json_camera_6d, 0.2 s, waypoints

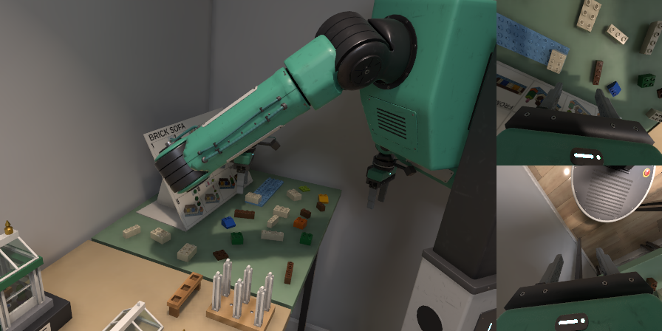R 421 118 1244, -6 92 38, -69 24 -68, 66. L -19 62 1207, -8 92 38, -16 37 -92, 66. Base. Camera 608, 7 -92 -38
{"right": {"position": [0.421, 0.118, 1.244], "rotation": [0.720, 0.298, -0.627, -0.692, 0.236, -0.683], "gripper": 0.066}, "left": {"position": [-0.019, 0.062, 1.207], "rotation": [0.983, 0.138, -0.119, -0.162, 0.368, -0.916], "gripper": 0.066}, "base": [0.000, 0.000, 0.000]}

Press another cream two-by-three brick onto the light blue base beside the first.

{"right": {"position": [0.354, 0.103, 1.266], "rotation": [0.906, 0.213, -0.367, -0.419, 0.318, -0.850], "gripper": 0.066}, "left": {"position": [-0.061, 0.080, 1.154], "rotation": [0.993, 0.041, 0.114, 0.089, 0.388, -0.917], "gripper": 0.066}, "base": [0.000, 0.000, 0.000]}
